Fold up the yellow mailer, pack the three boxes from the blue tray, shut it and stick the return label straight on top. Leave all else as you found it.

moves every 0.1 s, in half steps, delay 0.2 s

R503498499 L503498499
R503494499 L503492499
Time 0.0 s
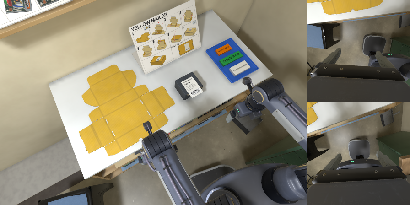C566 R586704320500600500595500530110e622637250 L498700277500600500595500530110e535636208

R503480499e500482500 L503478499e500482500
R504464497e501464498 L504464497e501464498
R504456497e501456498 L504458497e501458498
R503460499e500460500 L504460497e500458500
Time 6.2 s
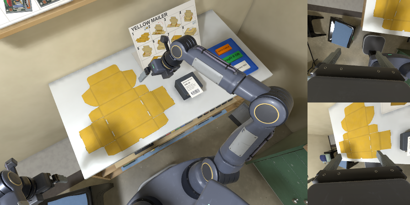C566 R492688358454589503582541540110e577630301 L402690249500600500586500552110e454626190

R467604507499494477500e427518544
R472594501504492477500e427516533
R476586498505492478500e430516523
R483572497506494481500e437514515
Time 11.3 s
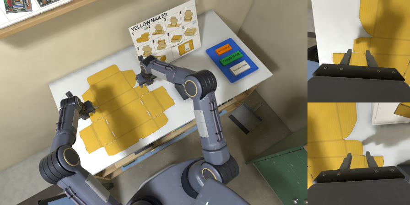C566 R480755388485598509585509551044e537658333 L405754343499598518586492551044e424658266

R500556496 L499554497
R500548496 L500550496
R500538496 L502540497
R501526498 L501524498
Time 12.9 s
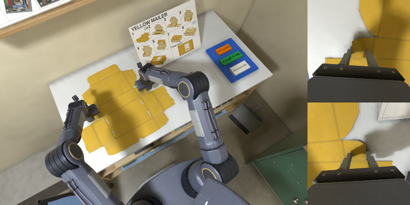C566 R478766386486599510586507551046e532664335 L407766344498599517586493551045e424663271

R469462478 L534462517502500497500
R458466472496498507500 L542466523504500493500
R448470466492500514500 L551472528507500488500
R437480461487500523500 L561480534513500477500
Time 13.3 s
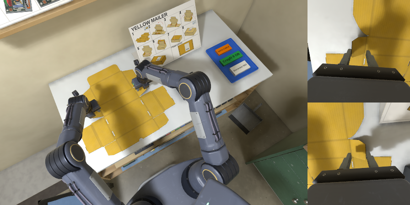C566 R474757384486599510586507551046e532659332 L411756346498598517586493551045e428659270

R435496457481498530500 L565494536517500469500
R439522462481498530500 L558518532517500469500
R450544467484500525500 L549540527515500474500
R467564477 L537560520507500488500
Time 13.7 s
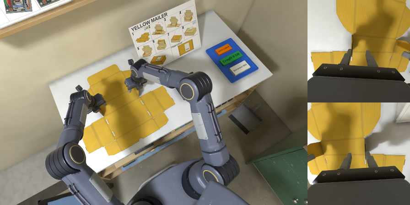C566 R462750377472596503583523550044e533658332 L423750353511596525583477550043e427659269

R469552478498500503500 L534552517503500499500
R484540484 L522540505
R495524493503500499500 L509524500499500502500
R513484505505500496500 L489482491497500505500
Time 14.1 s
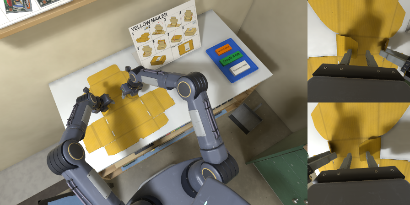C566 R453761372463593496581535548044e530666336 L431761359521593531580466549044e425666273

R533446514505500491500 L470444476495500509500
R560440515507500483500 L457440453490502515500
R582458509509498475500 L454460431482502520500
R593476481503496474500e528456479 L472476411480502516500e505456466
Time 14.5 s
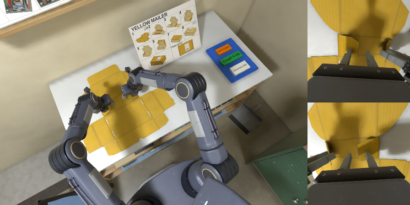C566 R455759373466594498582530549044e530663334 L429758357518594529582470549044e426663272

R601484453498498478500 L492484390479502509500
R599498436495500484500 L511498382483502502500
R597508428495498488500 L519510380487502499500
R593514428494498490500 L519516383488500500500
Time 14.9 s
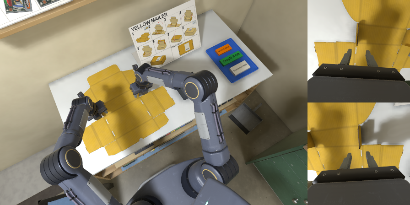C566 R475753369483598500585515551044e538652328 L423752338507599515585486551044e428652263

R592518425494500490500 L521518384490500501500
R585530426495500493500 L525528390493502501500
R574538429 L526538400
R542526457 L518526443498500499500
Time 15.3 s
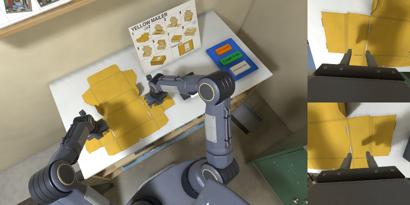C566 R496755354490599497585510551044e547643322 L427755313507600507585490551044e429642252

R515508485 L506508481498500499500
L501500498
hold
hold
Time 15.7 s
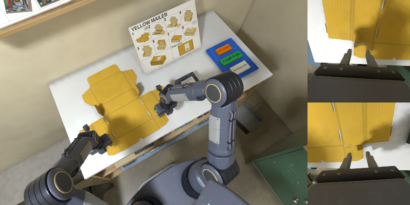C566 R506761344492600496585509551044e550640320 L430760299507600505585491551044e429640248

hold
hold
R499500497 L503500499
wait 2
R501498498 L501498498
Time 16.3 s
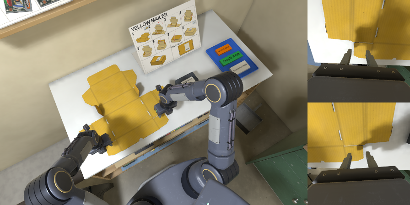C566 R506761344492600496585509551044e550640320 L431761299507600505586491551044e429640248

hold
R501510498 L501510498
R501534498 L501534498
R501544498 L501544498
R501536498 L501536498
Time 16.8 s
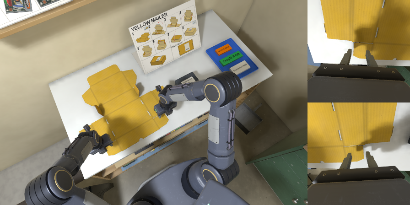C566 R506763344492600496585509551044e550641320 L431763299507600505586491551044e429641249

R498522495 L504522500
R491508491 L511508504
R488506489 L513502505
R486504488 L510500506
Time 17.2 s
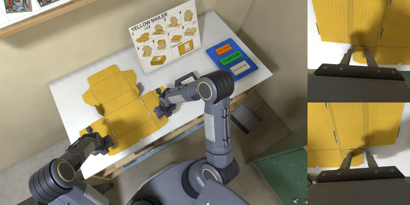C566 R505769344492600496586509551045e546645324 L431769299507600505586491551045e427645254

R484494487 L510490506
R488476489 L510472503
R485460490 L515458506
R480456487 L520454509
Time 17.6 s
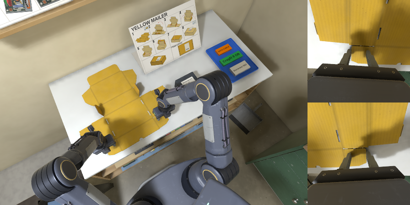C566 R504769343494600496586507551046e544644323 L433768300507600504585492551046e429645255

R475458484 L525458512
R470462481 L530462517
R463466477497500505500 L537466520503502495500
R451466468495500509500 L547468526505500491500
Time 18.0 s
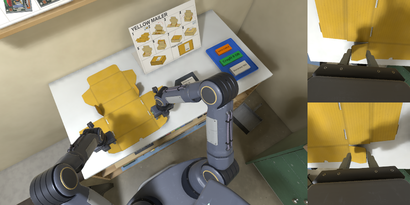C566 R501759341494600496586507551047e546640319 L435759302506600504586493551046e432640251

R441474462489498519500 L558476532511500483500
R434488459483498530500 L563486535517502473500
R437510461480500532500 L561506534518502467500
R443534466481500530500 L556530531517500469500
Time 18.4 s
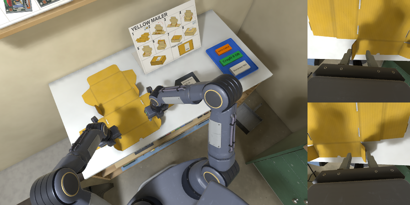C566 R492751336486599492585516551045e547637315 L445751308513599509585484551044e434637249

R457556474488500521500 L544550524511500481500
R464562478495500509500 L536560522504500493500
R476546482502498501500 L527546513500500500500
R489536487 L517538503
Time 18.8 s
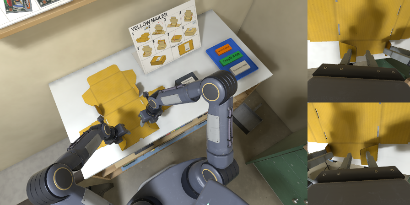C566 R480759329470594482581535548044e548644323 L456758314530594517581466548044e427644252

R504506497501500498500 L498508495501500503500
R522462510503502495500 L478462486497500505500
R537440528509500489500 L457440478493500512500
R550450546513500480500 L436450478488500521500
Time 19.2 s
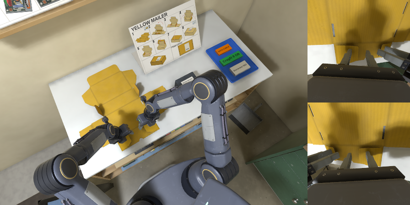C566 R479763328472594483581533548044e542647325 L457763315528594517581467548044e428647258

R544466573513500477500 L417466497487500523500
R525474594510500483500e498508508 L405474523490500517500
R528486602507500488500 L398486523491500511500
R551502593505500491500 L395500499493500508500
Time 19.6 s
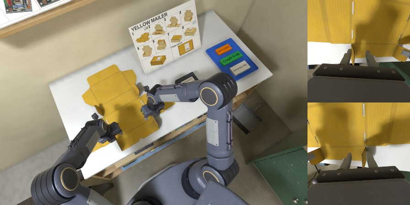C566 R488753341485598491584518551044e546640318 L442753313515598509585482550044e432640252

R570510585504500493500 L392508481496500507500
R574512585505500496500 L388514475498500508500
R569522582505500496500 L395524478
R567542581502500497500 L397542479
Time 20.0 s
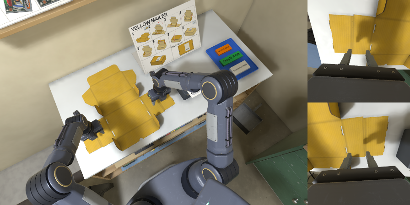C566 R499754362491599494585511551044e549644324 L418753313509599505586489551044e427643251

R548542558 L425540486499500502500
R523520524 L467520493
hold
hold
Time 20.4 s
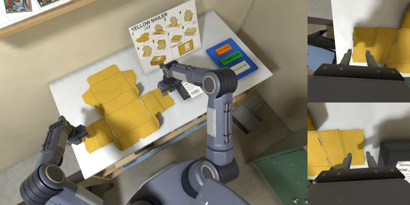C566 R511761377492600495585509551044e552652331 L399761310508600504586491551044e418651252

R498498499
hold
hold
R501522498 L498522499500498500500
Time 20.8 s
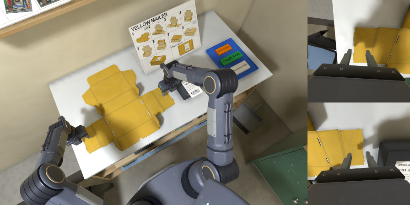C566 R511761377492600495585509551044e553652331 L399761310507600504586491551044e418651252

R500544500 L498546499e481530514
R502544501 L498546499e482530513
R500530500 L501532498
R495516493 L508514502
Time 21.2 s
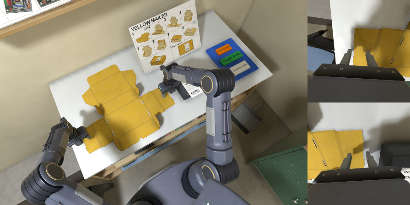C566 R511767377492600495585509551044e551655333 L399767310507600504585492551044e416654253

R487506490 L513504505
R484506487 L517502507
R483502486 L517498507
R484486487 L513482505
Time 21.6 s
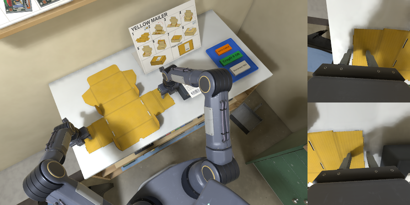C566 R511769377493600496586507551046e550656335 L400770310507600504585492551045e416656255

R485466490 L511464504
R483454486 L518454508
R479456484 L524454511
R474460481 L529460514
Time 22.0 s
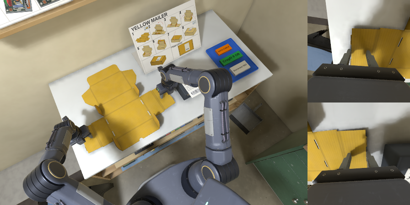C566 R509765376494600496586507551046e549654333 L401765311506600504585493552046e417654255

R467464477 L533466518
R458466472496498507500 L542466523504500493500
R450470467493498512500 L551470528507502488500
R443480463489500519500 L558478532512502482500
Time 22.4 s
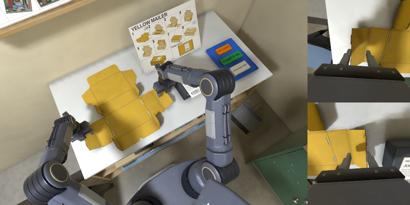C566 R505756373494600497586507551047e549649329 L406756314506600504585493552046e421649253

R437492461483500527500 L563490535516500475500
R439512462480500532500 L559510533518500467500
R450528467481500530500 L551526528517502469500
R494544494498500503500 L506542501502500497500
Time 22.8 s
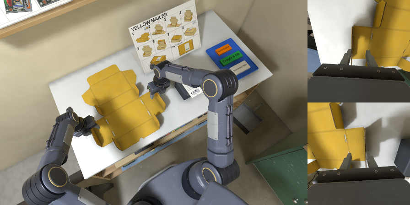C566 R493750366480597488583523550043e550648328 L417750321519597512583477550043e422648252

R533552518514500476500 L469552478485500523500
R534546517519498470500 L467544477483500531500
R523554508515500477500 L482552483485500526500
R509554500510500487500 L495554493491500516500
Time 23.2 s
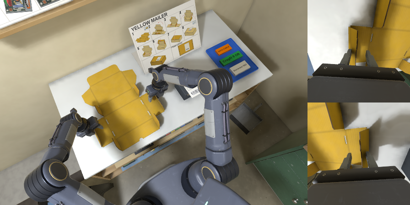C566 R493759367484598490584519551044e548651330 L417759321517598510584481550044e420652255

R497544496 L504544500
R493524492 L510522503
R489502491 L511502504
R488482489 L512478507
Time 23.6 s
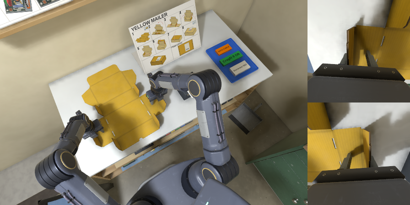C566 R495769367493600496585509552044e540655332 L416770320507600504585492551044e423655263

R487458490 L512454507
R479440484 L524440511
R469436478 L534438517
R456442471500500500500 L545442525500500500500
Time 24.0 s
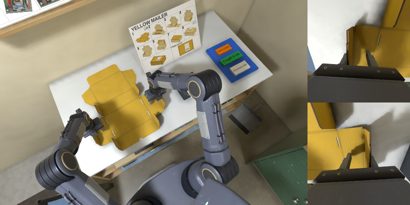C566 R493764366493600496585508551046e540653330 L417764321507600504585492552045e425653262

R448452466502500497500 L556452531498500503500
R437464461502500497500 L564464538498502503500
R444476464502500497500 L556476531498502503500
R499492497499500502497 L501492498501500498500
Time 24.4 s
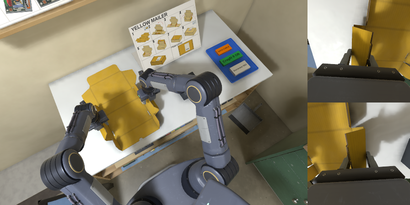C566 R484752361495600498586505551045e537647324 L427752326504600502586495552044e432647262

R558498532496500507496 L444498464503500495500
R584474547496500507500 L419474448506500494500
R571442542497500505500 L434440454505500496500
R532422529 L475424463507498499500
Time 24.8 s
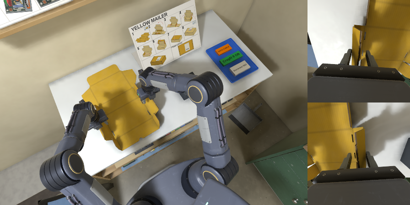C566 R487750363494600496586507551044e538646323 L423750324505600503586494551044e432646261

R487424523500500500503 L525428475512498507500
R443454532 L569458470522498514500
R419490547 L592494457530498519500
R421516548 L581522453530496519500
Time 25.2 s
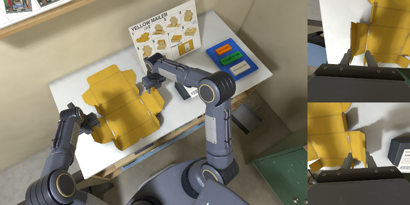C566 R490735370492600496585509551041e546642321 L421735317503599512585492551044e432638247

R436526540502500501500 L558536452530496517500
R446530536 L549540454528498516500e556478494
R462528527503500502500 L539532462522498510500
R475524520 L530526471515498506500
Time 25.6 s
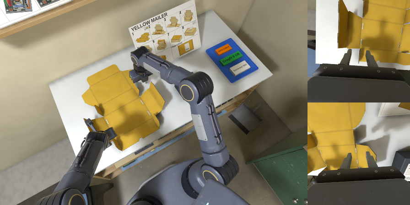C566 R475739380492600496585509551044e532654328 L437741307488593534585492552044e444628235

R481522517503500504500 L525524475510500506500
R481524514 L525522475510500506500
R483522514 L521516479512498507500
R481522514502500501500 L519514478514498508500e636540548
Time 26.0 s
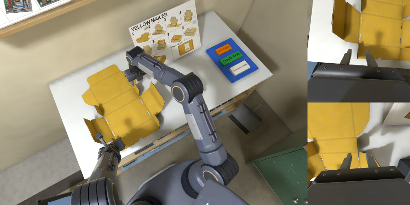C566 R469744385491600497585510552044e526662331 L444747301484588544586491551044e464625241

R484516512 L511510483512498507500e587534532
R494508503502500501500 Le537518516
hold
hold
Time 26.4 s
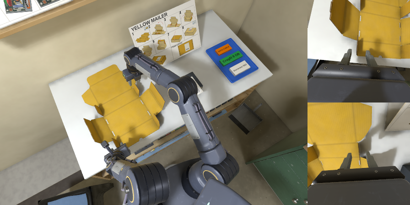C566 R465749388490599497585510552044e522669333 L447750297479583551585490551044e493632251

hold
R499514497497500498500 L498514503503500502500
R495530497491500495500 L496530511509500505500
R495540497488498493500 L492536514510498508500
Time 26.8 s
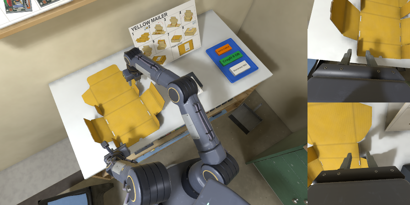C566 R465749388490599498585510552044e522669333 L447750298479583551585490551044e494632251

R497534498488498493500 L491532511510498508500
R497518496 L496518503
L499506497
R500498496
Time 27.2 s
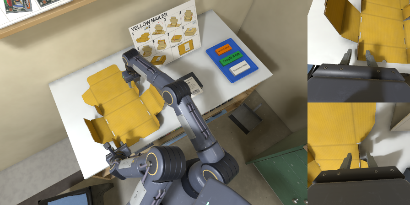C566 R464757388495599489585510552044e517680336 L445758301474579556585491552044e504646265

hold
R501500498501500498460 L500500500500500500460
R501498498501500498460 L500498500500500500460
R500498496500500500460 L501498498500500500460
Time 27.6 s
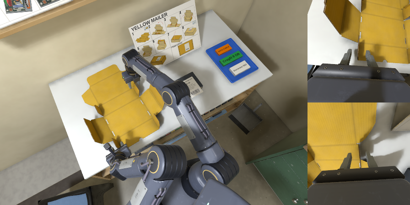C566 R464757388495599489585510552044e517681336 L445758300474578556585491551044e505648266

L502498497500500500460
R501498498500500500464
R501498498 L499500497
hold
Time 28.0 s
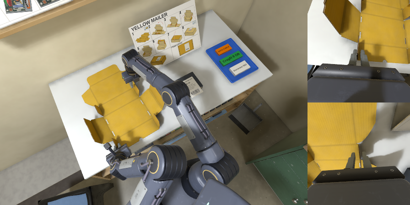C566 R464757388495599489585510552014e517681336 L445758300474579556585491551004e505647266

hold
R499498497502500501500 L500500500498500499500
R500494496507500504500 L500496504490500492500
R502492492512500507500 L498492508482500488500
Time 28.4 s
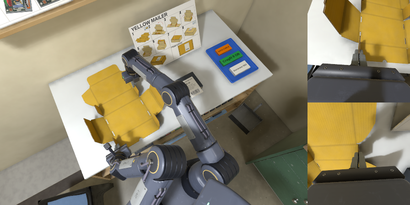C566 R464757388495599489585510552002e517681336 L445758300474579556585491551002e505647266

R503492490514500508500 L495492509479500488500e397434463
R505492491511500509500 L496492507481500489500e390448464
R505492491510500508500 L496494507482500488500e359456461
R503492490510500506500 L495494509483500489500e329470453
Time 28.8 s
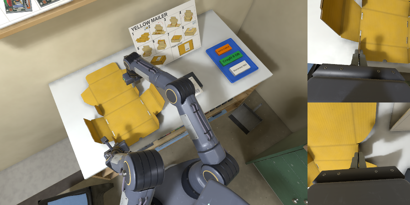C566 R464756387491600499585509552002e520672334 L445757302480587545585492553002e490637260

R503492490510500506500 L493494512485500490500e321490451
R503494490510500508500 L490490513487500490500e353510460
R503494490510500508500e521478496 L490490513489500491500e396516472
R504494489508498507500 L496490511489498491500e432518487
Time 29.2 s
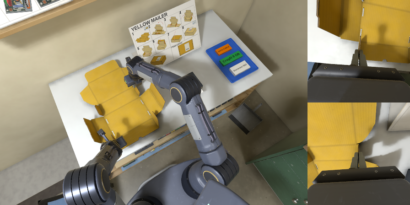C566 R465754386486599508585508553002e524664332 L443755304487594533584493553002e457630250

R504494489508498507500 L499492511487498490500e454516497
R505494487509498505500 L499494511487498490500
R504494484512498507500 L493496517480498487500
R507490479522498514500 L486494529460498478500
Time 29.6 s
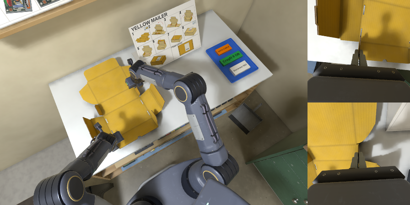C566 R466753385481597516585507553002e528658330 L442754306493597522584494554002e439633246

R512490475530498519500 L482494540454498472500
R514492471535498519500 L481500547475498484500
R512494466535496519500 L480508548497496498500
R512500458535496519500 L478518547504496505500
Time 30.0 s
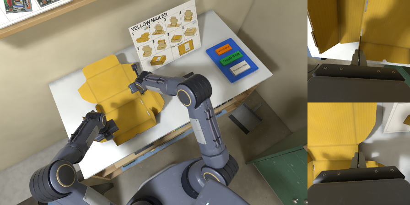C566 R468752382471588536584506553002e529649322 L438753311508599492584497554003e429643254

R512504458535496519500 L481528542504496505500
R511506460535496519500e390534409 L484536537
R511506467535498519500 L489538528503496504500
R511510467528496516500 L495536518
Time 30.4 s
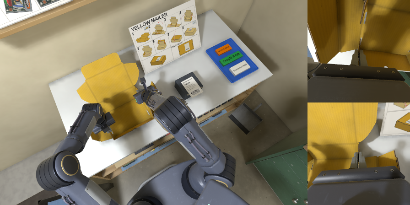C566 R472751375458568560584504554003e510644301 L433755320507599491584499555003e428650261

R517516466518496508500 L500530509500498504500
R518526464
R518536464500496496500 L503512502
R515542469
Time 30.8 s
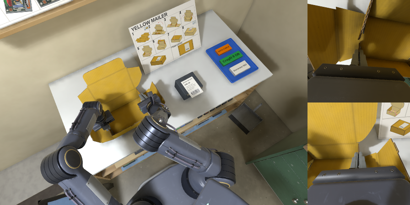C566 R475752369451549572583502555002e494655289 L431759324506599490583500555003e427655266

R509538475497496494500
R502526488
hold
hold
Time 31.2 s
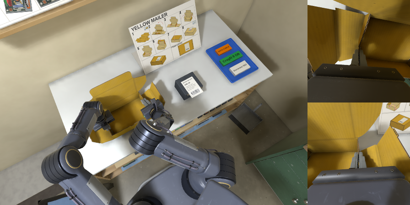C566 R478756364451548573583500556002e490660288 L431759324506599491583500555002e427655266

L504510500502498501538
hold
hold
hold
hold
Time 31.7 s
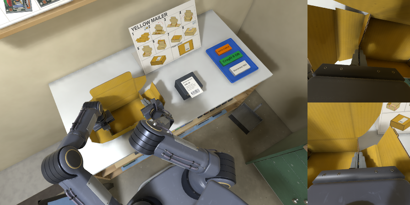C566 R478756364451548573583500556002e490660288 L431759324506599491583500556002e427655266

hold
hold
hold
L500486500
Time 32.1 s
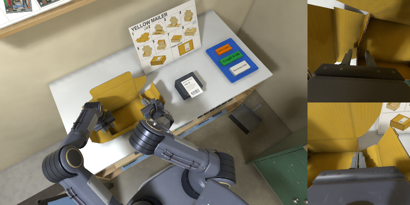C566 R478756364451549573583500556002e490659287 L431761324506599491583500556040e428655267

L499456502
L488424505504502500500
L463402500514508496500
L439400491520512493500
